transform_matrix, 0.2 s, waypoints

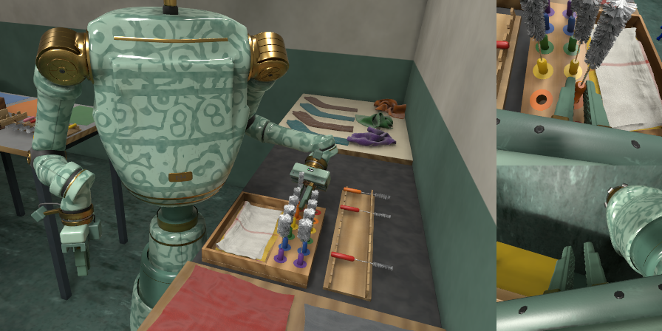R 247 -237 46, 13 -1 -99, -99 9 -13, 15. L 142 336 86, 56 -58 -59, -72 -70 0, 13. Base. Camera 987 -77 646, -86 26 -43, 27 96 5
right matrix: -0.088 -0.987 0.133 0.247 -0.996 0.087 -0.015 -0.237 0.003 -0.134 -0.991 0.046; gripper: 0.015
left matrix: 0.411 -0.716 0.565 0.142 -0.423 -0.698 -0.577 0.336 0.808 -0.002 -0.590 0.086; gripper: 0.013
base: 0.000 0.000 0.000

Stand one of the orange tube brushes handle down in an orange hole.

right matrix: -0.088 -0.987 0.133 0.247 -0.996 0.087 -0.015 -0.237 0.003 -0.133 -0.991 0.046
left matrix: 0.412 -0.715 0.565 0.142 -0.424 -0.699 -0.576 0.336 0.807 -0.002 -0.591 0.077; gripper: 0.010
base: 0.000 0.000 -0.001
